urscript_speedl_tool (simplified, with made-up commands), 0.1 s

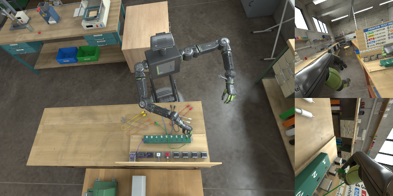R 141 1377 286, 1 59 -81, 100 1 2, 3, tips 18 33 124, 16 58 126, 6 45 62, -10 43 56, -22 42 50. L 458 1264 555, -33 78 -53, -21 48 85, 34, tips 15 -22 124, 24 -71 125, 6 -71 125, -10 -40 66, -21 -39 59. Base. Camera 1492, -13 89 44, 99 15 0

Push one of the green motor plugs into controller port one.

right: speedl(in_tool([0.049, 0.003, 0.043, 0.00, 0.00, 0.00]), a=5)
right: rq_move(255)
right: set_thumb([0.000, -0.070, 0.030])
right: set_index([-0.010, 0.070, 0.030])
right: set_middle([0.000, 0.000, 0.000])
right: set_ring([0.000, 0.000, 0.000])
right: set_little([0.000, 0.000, 0.000])
left: speedl(in_tool([0.000, 0.000, 0.000, 0.00, 0.00, 0.00]), a=5)
left: rq_move(164)
left: set_thumb([0.000, 0.000, 0.000])
left: set_index([0.000, 0.000, 0.000])
left: set_middle([0.000, 0.000, 0.000])
left: set_ring([0.000, 0.000, 0.000])
left: set_little([0.000, 0.000, 0.000])
set_base([0.000, 0.000, 0.00])
